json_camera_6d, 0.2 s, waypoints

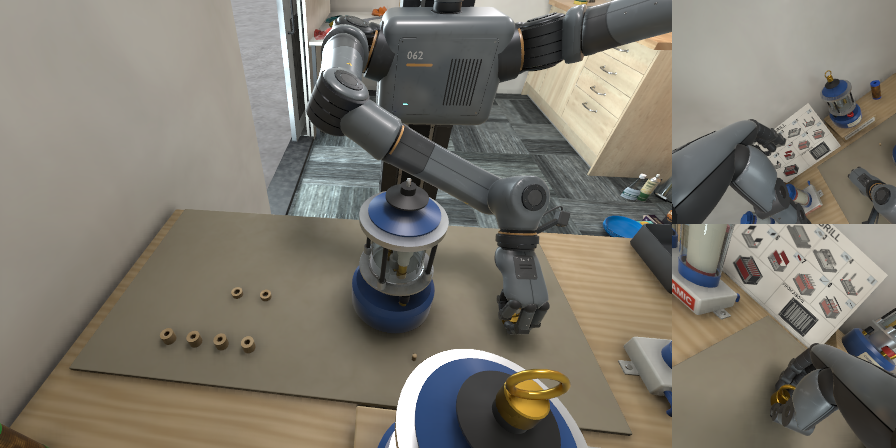R 327 170 606, 1 75 66, -3 66 -75, 17, tips 17 29 123, 25 62 124, 6 62 124, -13 40 60. L 409 -209 320, 2 75 67, 8 -67 74, 96, tips 17 13 122, 29 -106 123, 6 -107 125, -18 -107 121. Base. Camera 562, -2 -75 -66
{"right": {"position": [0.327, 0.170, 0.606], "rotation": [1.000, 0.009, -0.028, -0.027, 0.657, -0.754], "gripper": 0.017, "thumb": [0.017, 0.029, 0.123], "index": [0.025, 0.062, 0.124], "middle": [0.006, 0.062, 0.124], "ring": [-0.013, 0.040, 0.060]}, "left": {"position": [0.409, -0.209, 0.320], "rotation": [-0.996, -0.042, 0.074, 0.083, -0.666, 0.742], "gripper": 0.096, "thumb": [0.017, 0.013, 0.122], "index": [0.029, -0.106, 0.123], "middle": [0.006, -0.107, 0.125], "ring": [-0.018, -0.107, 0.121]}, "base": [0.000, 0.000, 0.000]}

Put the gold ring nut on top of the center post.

{"right": {"position": [0.327, 0.166, 0.603], "rotation": [1.000, 0.009, -0.028, -0.027, 0.657, -0.753], "gripper": 0.002, "thumb": [0.018, 0.041, 0.120], "index": [0.025, 0.057, 0.123], "middle": [0.006, 0.056, 0.122], "ring": [-0.013, 0.040, 0.059]}, "left": {"position": [0.409, -0.209, 0.320], "rotation": [-0.996, -0.042, 0.074, 0.083, -0.666, 0.742], "gripper": 0.096, "thumb": [0.017, 0.013, 0.122], "index": [0.029, -0.106, 0.123], "middle": [0.006, -0.107, 0.125], "ring": [-0.018, -0.107, 0.121]}, "base": [0.000, 0.000, 0.000]}
